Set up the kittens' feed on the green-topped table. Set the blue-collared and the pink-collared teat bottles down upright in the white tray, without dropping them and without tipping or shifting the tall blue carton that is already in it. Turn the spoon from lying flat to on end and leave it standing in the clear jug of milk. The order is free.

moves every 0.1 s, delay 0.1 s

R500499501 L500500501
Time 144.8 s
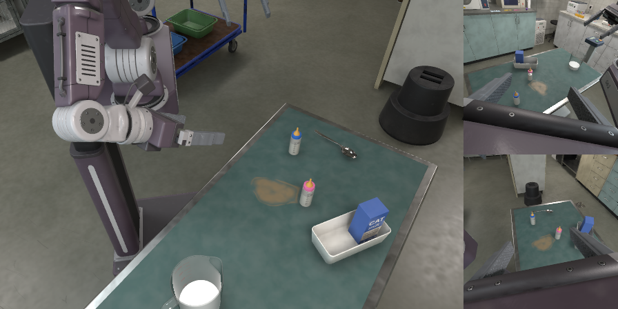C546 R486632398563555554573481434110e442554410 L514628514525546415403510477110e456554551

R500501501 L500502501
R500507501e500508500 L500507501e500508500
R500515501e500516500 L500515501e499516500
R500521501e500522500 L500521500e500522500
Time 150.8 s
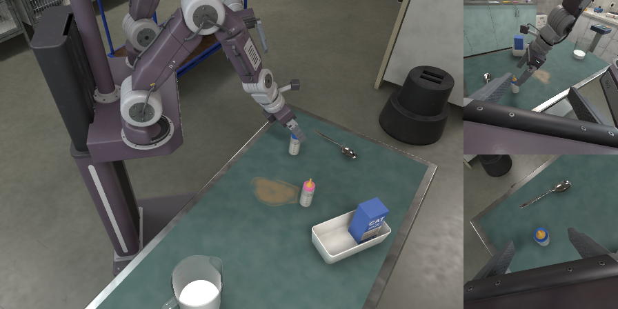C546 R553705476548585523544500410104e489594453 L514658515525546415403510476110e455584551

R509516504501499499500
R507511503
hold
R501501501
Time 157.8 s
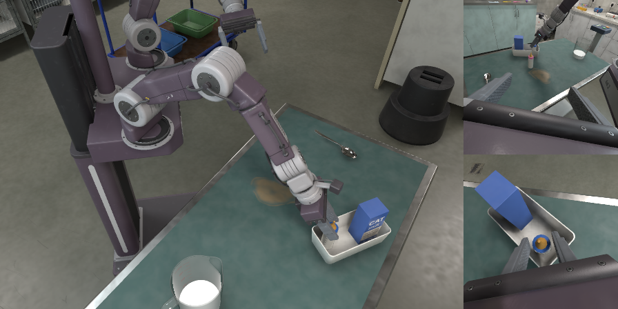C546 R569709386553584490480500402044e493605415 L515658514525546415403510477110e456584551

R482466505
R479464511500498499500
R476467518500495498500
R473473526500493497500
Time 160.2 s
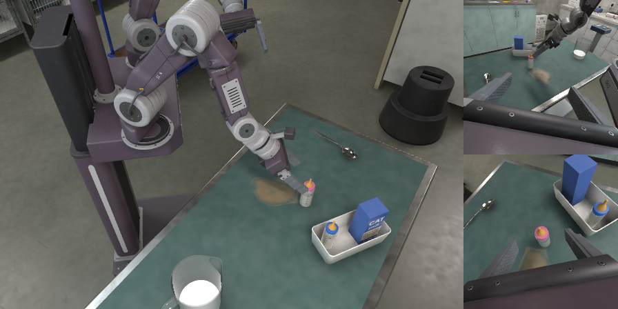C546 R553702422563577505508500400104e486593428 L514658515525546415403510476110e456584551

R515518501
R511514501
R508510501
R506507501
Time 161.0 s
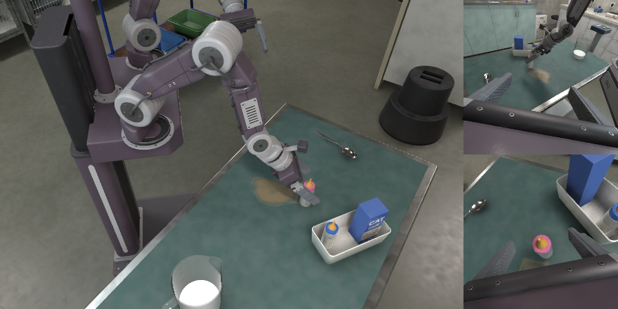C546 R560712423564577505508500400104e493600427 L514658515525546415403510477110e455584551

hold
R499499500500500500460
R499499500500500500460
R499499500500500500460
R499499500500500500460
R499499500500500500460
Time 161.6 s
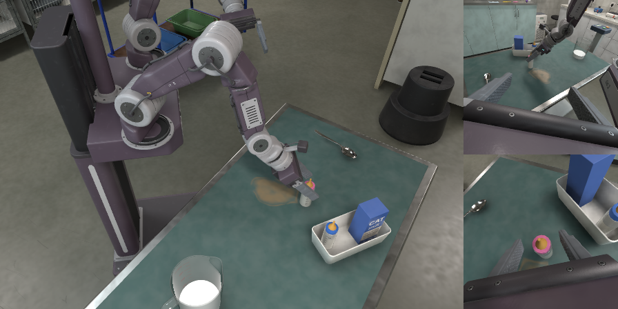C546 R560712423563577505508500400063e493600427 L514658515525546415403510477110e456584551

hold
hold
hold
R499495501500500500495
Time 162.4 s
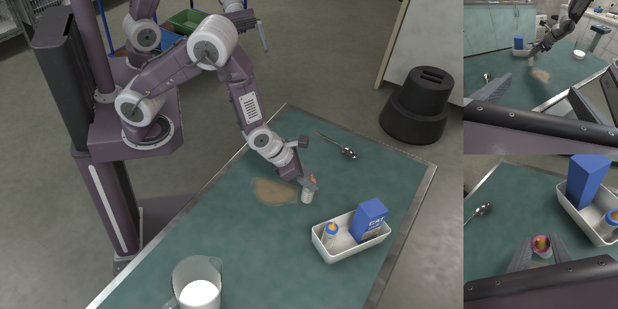C546 R561704422565576505507500400035e489596428 L514658515525546415403510477110e456584551

R512464479505503496500
R517466470505503496500
R519470464504504497500
R520476461501504499500
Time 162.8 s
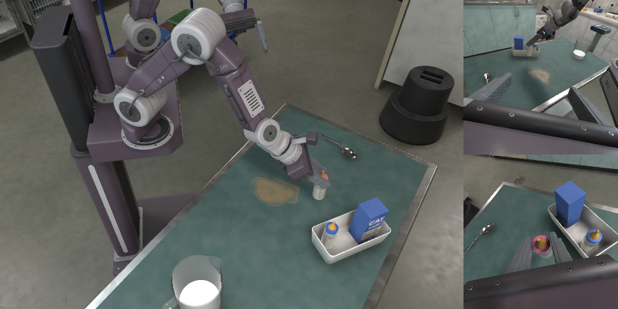C546 R568691411569572507503506400035e484593423 L514658515525546415403510477110e456584551

R521481459499505500500
R522486458497505501500
R522492458496506502500
R519501462495506503500
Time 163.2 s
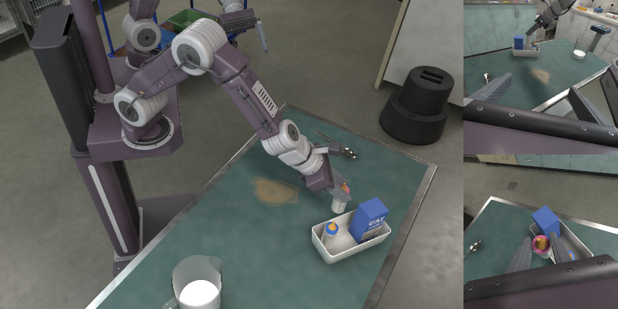C546 R577686393568574500497504400035e486597418 L514658514525546415403510476110e456584551

R514510470496505503500
R509514481498504503500
R504515491499502502500
R501511498
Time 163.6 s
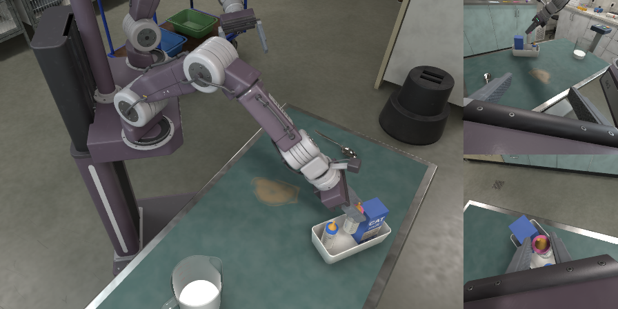C546 R582691384564577494491500400035e491604415 L514658514525546415403510476110e455584551

R499505501500500501500
hold
hold
hold
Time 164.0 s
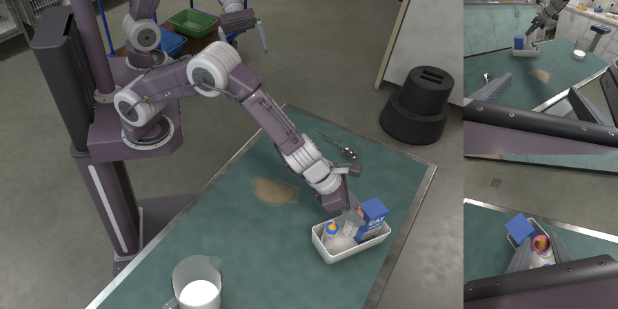C546 R582693384563577494491500400035e492605414 L514658514525546415403510477110e455584551

R499506501
R499514501
R499523501
R498529501
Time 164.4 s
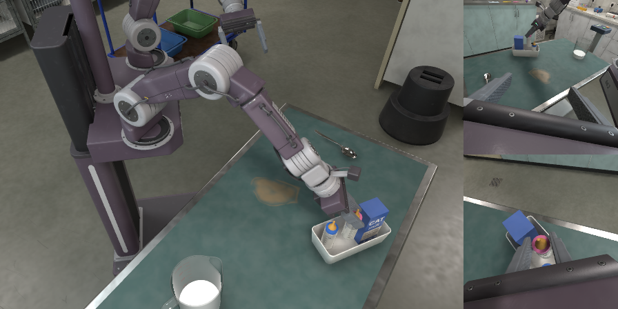C546 R582698384563577494491500400035e494608413 L514658514525546415403510477110e455584551

R498528501
R498523500
R499516500
R499512501
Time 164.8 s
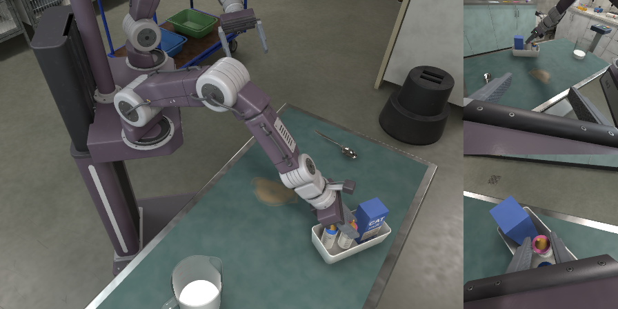C546 R582709384563577494491500400035e497614412 L514658514525546415403510477110e455584551

R498506501
hold
hold
R499499501
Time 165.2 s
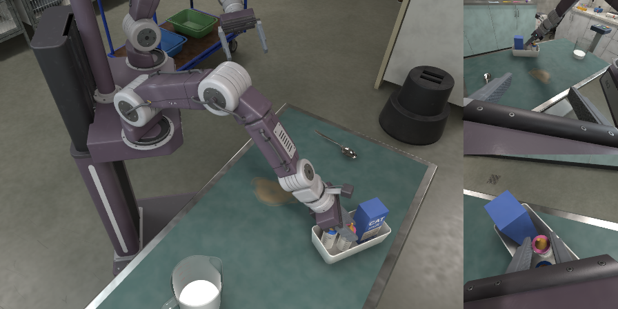C546 R581711384563577494491500400035e497615411 L514658514525546415403510477110e455584551

hold
R499499501500500500510
R499499501500500500509
hold
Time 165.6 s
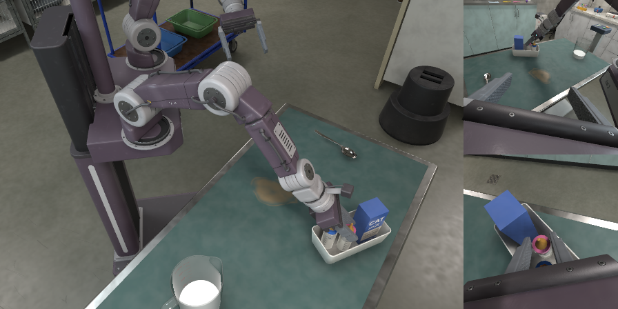C546 R581711384563577494491500400045e497615411 L514658514525546415403510477110e456584551

hold
hold
hold
hold
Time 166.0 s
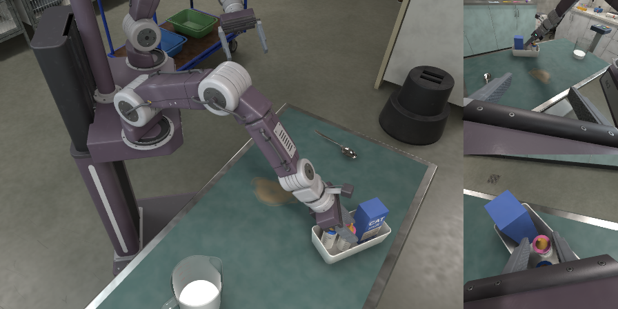C546 R581711384563577494491500400044e497615411 L514658514525546415403510477110e455584551

hold
R497491501
R495483501
R491473501
R489465503
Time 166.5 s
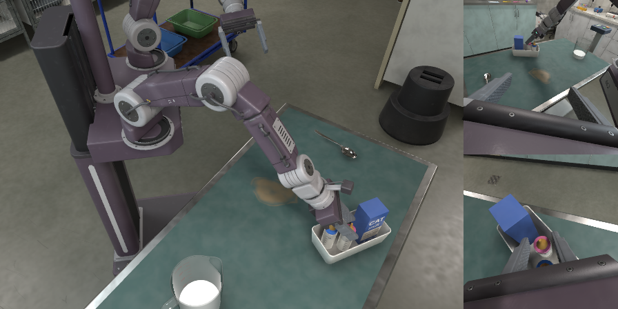C546 R580705384563577494491500400044e495610412 L514658514525546415403510477110e455584551

R489458508501501498500
R492456515501502496500
R498461529503505495500
R505469541505508496500
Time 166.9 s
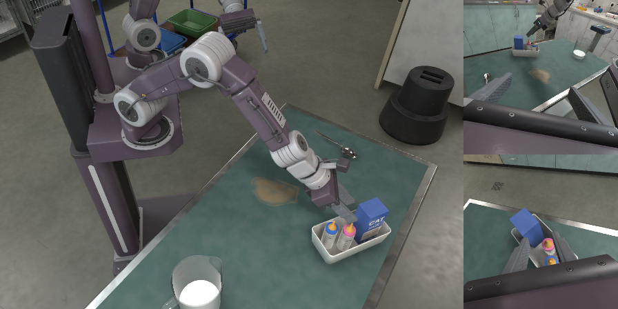C546 R577688390567574493487502401044e487598419 L514658514525546415403510477110e456584551

R508478550506510497500
R509486553506511497500
R509493554506511498500
R508497554506511499500
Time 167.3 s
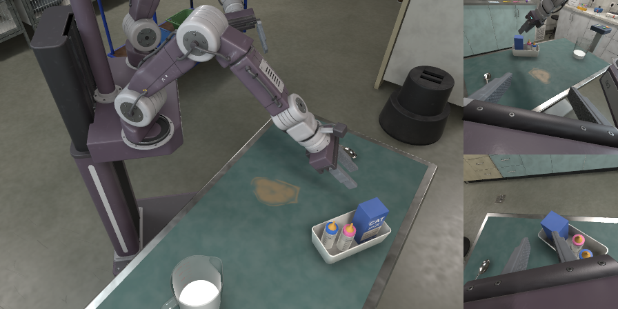C546 R581682412568572488472511405044e486592432 L514658515525546415403510477110e456584551

R507501554507511500500
R507503554507511500500
R506507554507511501500
R504510554507510503500
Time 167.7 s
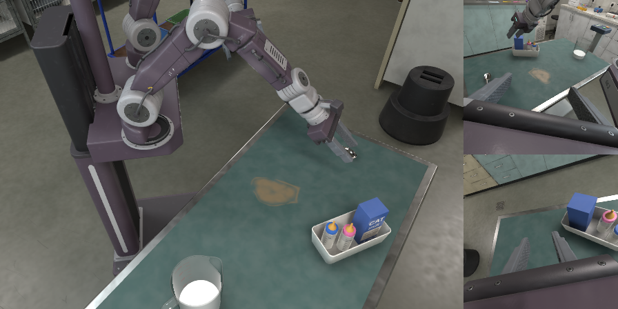C546 R585683434566574484456520412044e489594444 L514658515525546415403510476110e455584551

R503512553508510503500
R502515553508510504500
R501518552508511504500
R500521551509510505500
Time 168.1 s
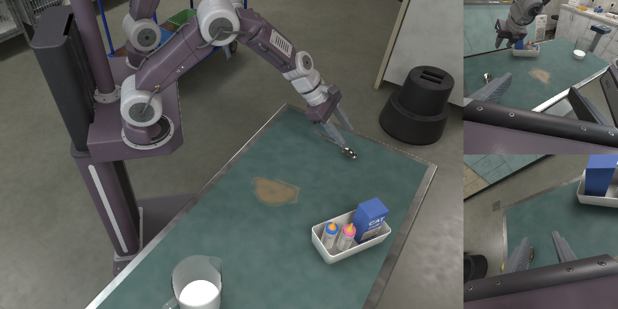C546 R586690456559579482442526423044e494600456 L514658515525546415403510476110e455584551

R500524550510510506500
R501527548510509507500
R502531542510508507500
R503533535510507506500
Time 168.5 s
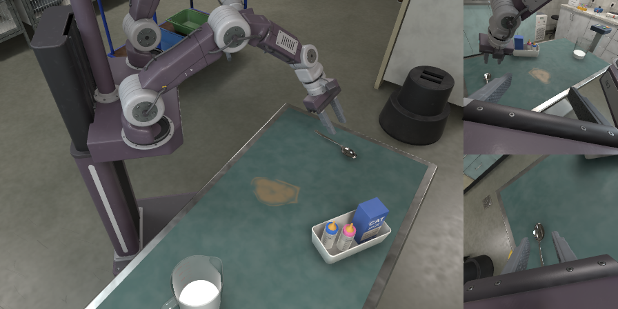C546 R587701476548586486430529435044e501613466 L514658515525546415403510476110e455584551

R505531524508505504500
R507528514505503502500
R508523505
R507517501
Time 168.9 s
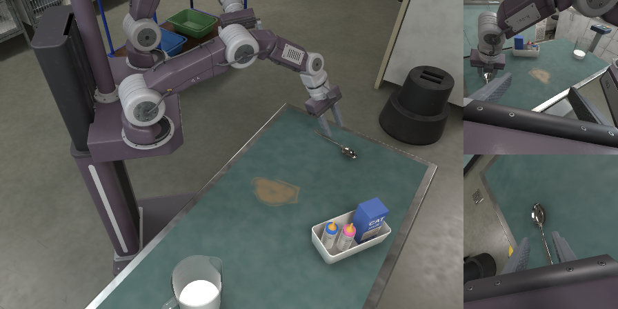C546 R589714484543590490425530442044e506626469 L514658515525546415403510476110e455584551

R504508499501500499500
hold
hold
R499499499
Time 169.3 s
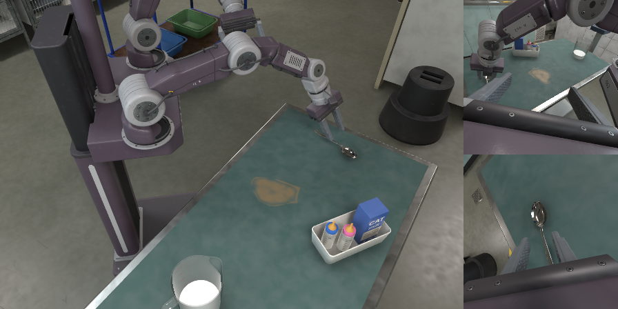C546 R591716484544589491425531442044e506628469 L514658515525546415403510477110e455584551

hold
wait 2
R499499498
hold
R499499498
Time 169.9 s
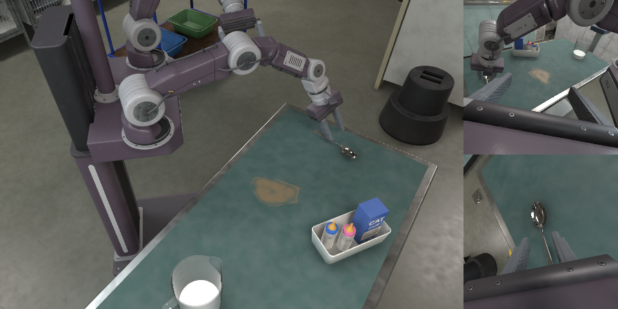C546 R591716483544589491425531442044e506628468 L514658515525546415403510477110e455584551

hold
hold
hold
R501504499500500500476
R504509498
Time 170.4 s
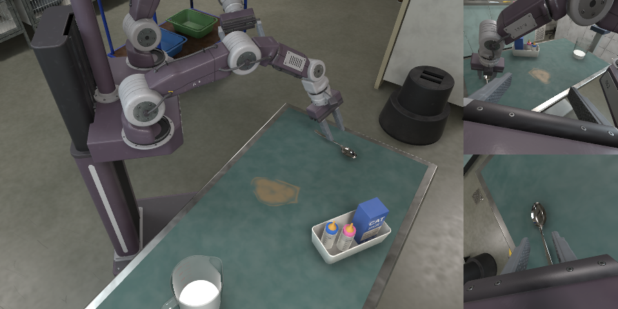C546 R591717483544589491425531442044e507629468 L514658515525546415403510477110e455584551

R506514497
R508517497
R508517498
R506514498
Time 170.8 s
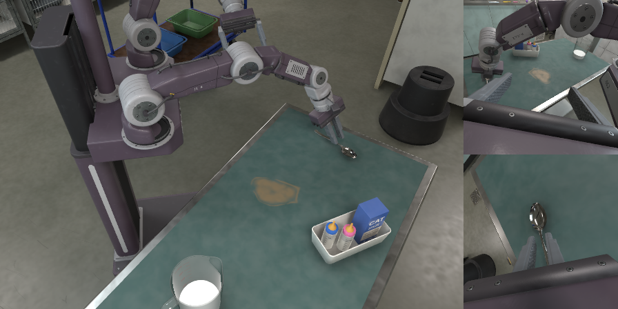C546 R594724482544589491425531442020e509638468 L514658515525546415403510476110e455584551

R504510498
R503507499
R501504499
hold
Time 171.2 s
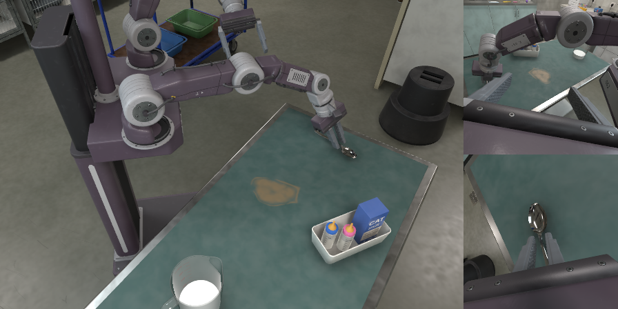C546 R596727482544589491425531442020e509644468 L514658515525546415403510476110e455584551

hold
hold
R499499500
hold
R499499500500500500480
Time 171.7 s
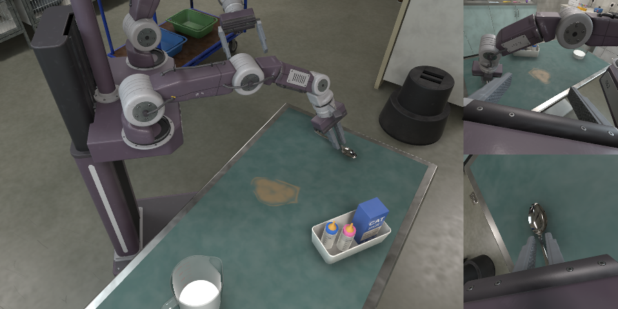C546 R596727482544589491425531442020e509644468 L514658515525546415403510477110e455584551

hold
hold
hold
hold
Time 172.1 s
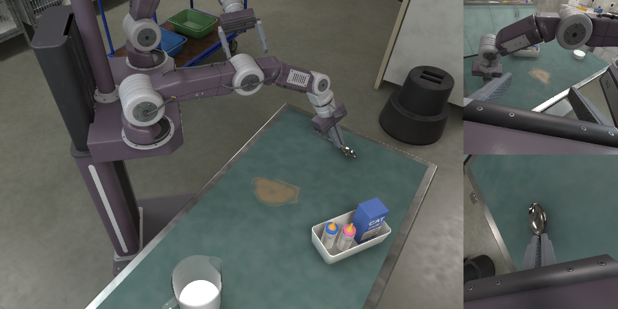C546 R596727482544589491425531442005e509645468 L514658515525546415403510477110e455584551

hold
R499492499
R499484499
R497476497498498499500
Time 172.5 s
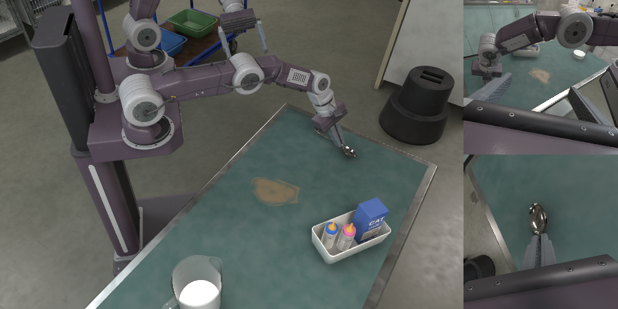C546 R596724482544589491425531442005e509642468 L514658515525546415403510477110e455584551

R494472493495495497500
R489468488493491496500
R483467482491488496500
R474475473491485497500
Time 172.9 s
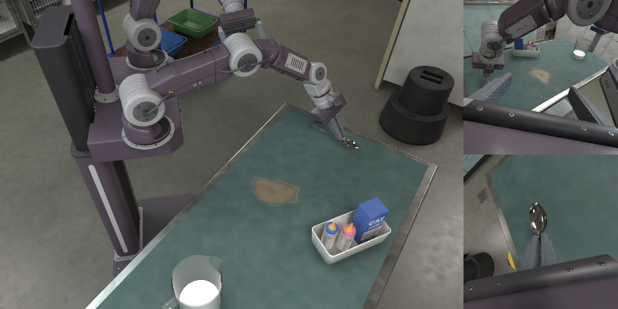C546 R593712478550586488434529431005e505623466 L514658515525546415403510477110e455584551

R466487467493484499500
R463502464496484502500
R462515465499485504500
R463523468502486506500
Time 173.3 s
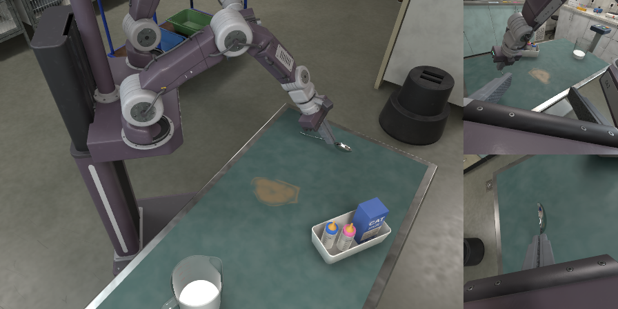C546 R579711464552585495452524416002e500607457 L514658515525546415403510477110e455584551

R465526472504488507500
R471522476505491505500
R475517480506494505500
R479511485506496504500
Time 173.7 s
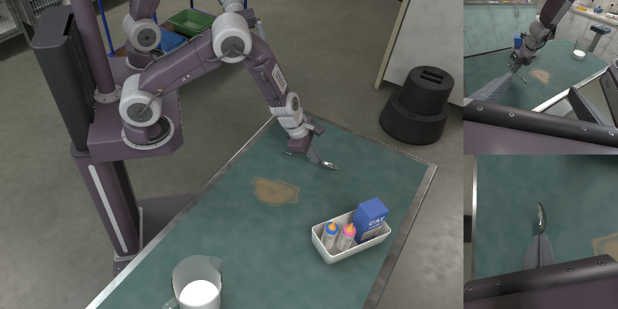C546 R567720454546589508463528411002e501606446 L514658515525546415403510477110e455584551

R483506488505497503500
R490502493
R496500497501500501500
hold
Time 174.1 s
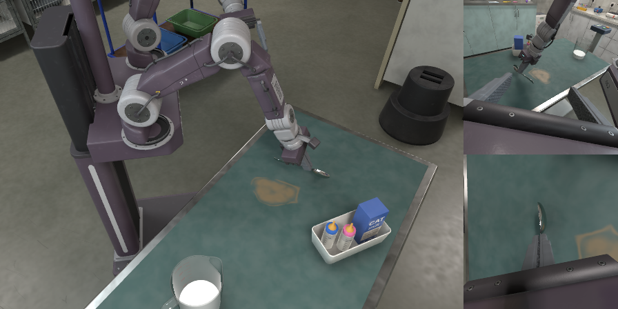C546 R563722450543589514464531412002e500606442 L514658514525546415403510477110e455584551

R499500500500500500500
hold
R499499500
hold
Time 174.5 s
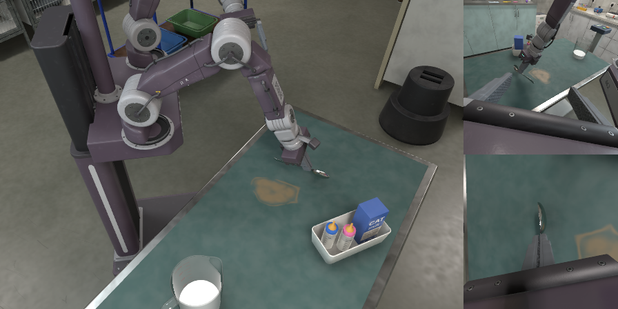C546 R563722450543589514464531412002e501606442 L514658515525546415403510477110e455584551

hold
R499502500
R499506500
R499507499
R500506499
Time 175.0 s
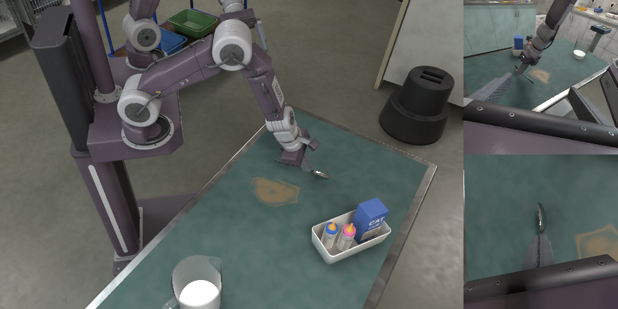C546 R563724450543589514464531412002e502608442 L514658515525546415403510476110e455584551

R499504500
R499501500
hold
hold
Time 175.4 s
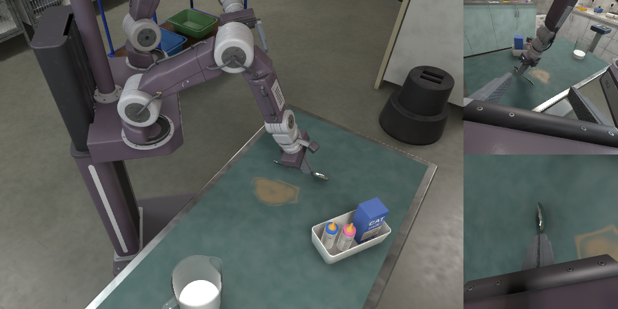C546 R563725450543589514464531412002e502609442 L514658515525546415403510477110e455584551

hold
hold
R499499501
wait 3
R499499500500500500518
hold
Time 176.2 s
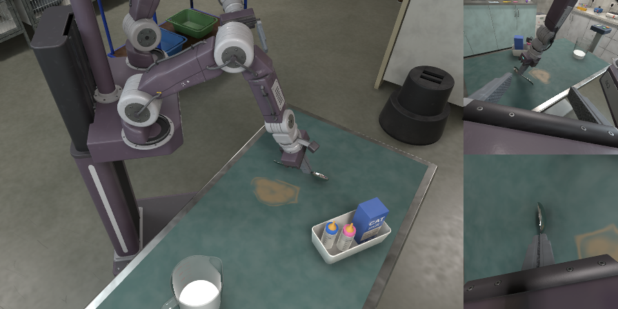C546 R563725450543589514464531412002e502609442 L514658515525546415403510477110e455584551

hold
hold
hold
hold
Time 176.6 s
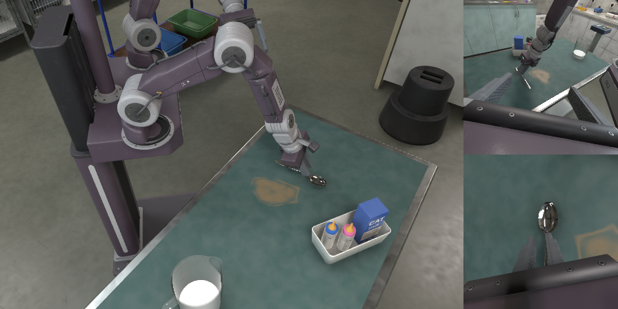C546 R563725450543589514464531412020e502609442 L514658515525546415403510477110e455584551

R495492499
R491484498
R488480498499501500500
R486479500498502501500
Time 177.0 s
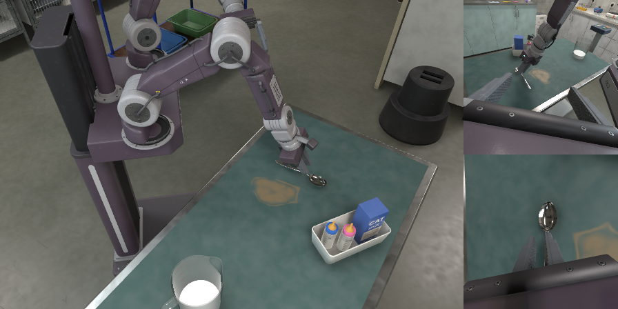C546 R560720450543589513463530412020e499604442 L514658515525546415403510477110e455584551

R482481506494506502500
R479484512490509504500
R474489520488511505500
R472493524487512507500
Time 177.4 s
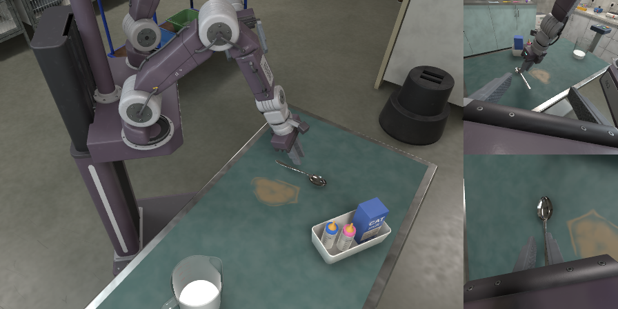C546 R553713454540592498453518414020e492596451 L514658515525546415403510477110e456584551

R474500523488512508500
R478507519491510508500
R488512511495507506500
R496512503498504503500
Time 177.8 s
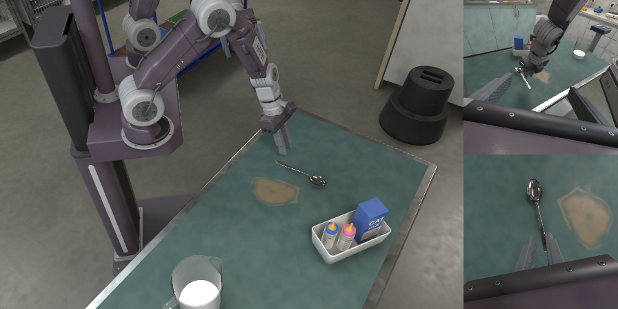C546 R544715462529594480440501420020e491599462 L514658515525546415403510477110e456584551

R499507499
R499502499500500500500
hold
hold
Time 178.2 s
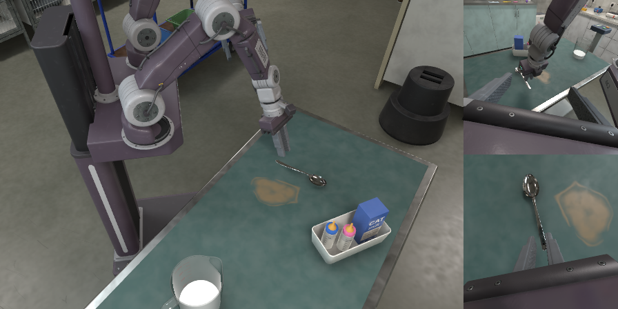C546 R544717462527594479439500421020e492600463 L514658515525546415403510476110e455584551

hold
hold
hold
R500499499
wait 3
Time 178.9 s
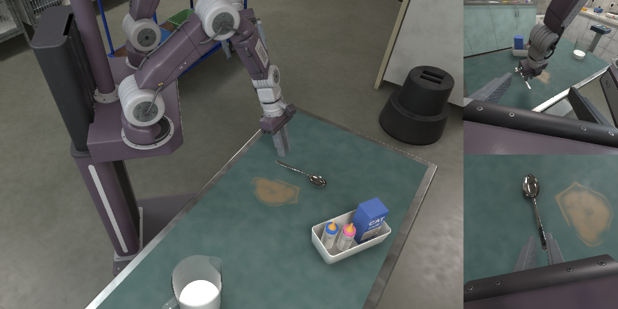C546 R545717462527594479439500421020e492600463 L514658515525546415403510477110e455584551

R501504499500500500540
R502510497500500500540
R504516496500500500540
R505519495500500500540
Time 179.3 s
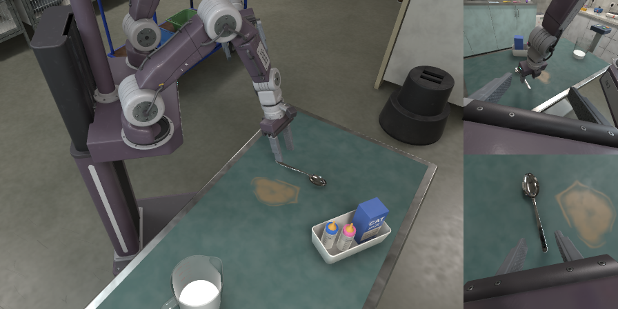C546 R546721461527594479439500421064e495603463 L514658515525546415403510476110e455584551

R505519495500500500540
R504515496
R502512497
R502509497
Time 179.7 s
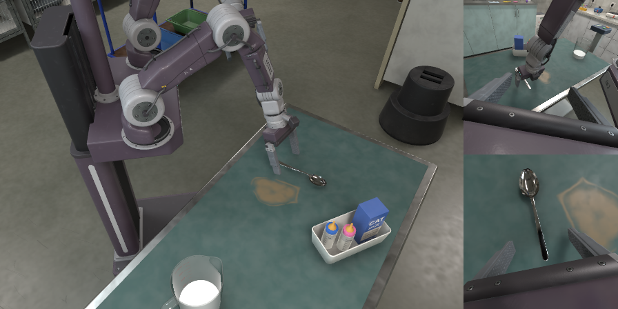C546 R548728460527594479438500421104e499609463 L514658515525546415403510476110e455584551

hold
hold
R499499500
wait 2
R499500499
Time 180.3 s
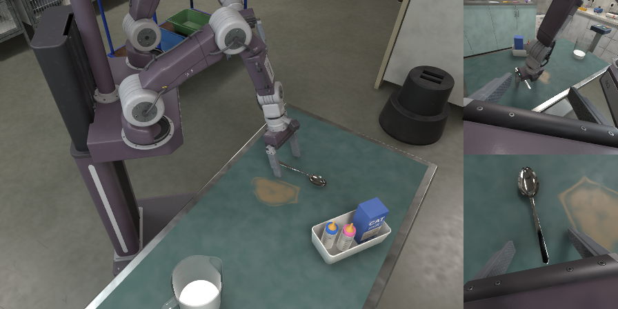C546 R548729459527594479439500421104e500610463 L514658515525546415403510477110e455584551

R500501499
hold
R499500500
hold
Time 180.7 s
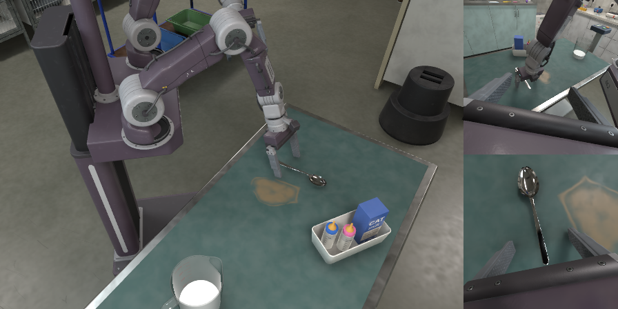C546 R548730459527594479439500421104e500610463 L514658515525546415403510477110e455584551

hold
hold
R500500500
R500501499
R499501499
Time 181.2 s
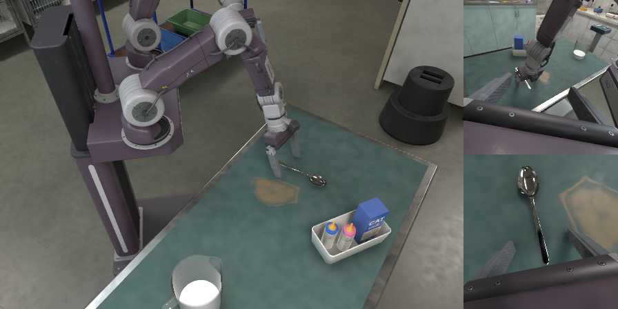C546 R548730459527594479439500421104e500610463 L514658515525546415403510477110e455584551

hold
hold
R499500500500500500460
R499500500500500500460
R499500500500500500460
